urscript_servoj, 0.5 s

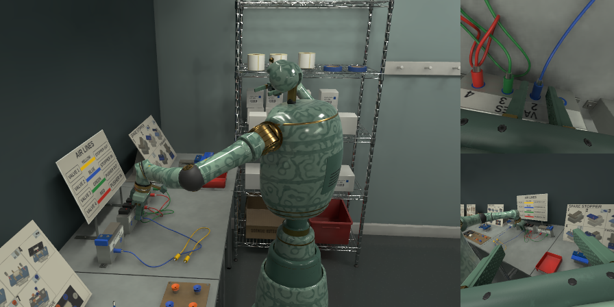R joints 18 66 29 115 -70 86 -59, 383 -311 457, 37 91 -17, 93 -37 1, 110. L joints 51 68 -55 85 93 -87 71, 486 505 48, 17 10 -98, -52 86 0, 30. Torso joints 360. Base. Camera -651 1444 834, 55 -77 -34, -81 -58 0
servoj([0.3179, 1.1483, 0.5134, 2.0014, -1.2284, 1.5041, -1.0375]) # right
rq_move(0) # right
servoj([0.8881, 1.1842, -0.9540, 1.4818, 1.6175, -1.5247, 1.2479]) # left
rq_move(186) # left
set_torso([0.360])
set_base([0.000, 0.000, 0.0000])

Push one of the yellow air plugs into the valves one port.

servoj([0.7937, 1.5154, -0.9610, 1.8936, 1.5796, -1.4257, 1.6836]) # left
set_base([0.000, 0.000, -0.0001])
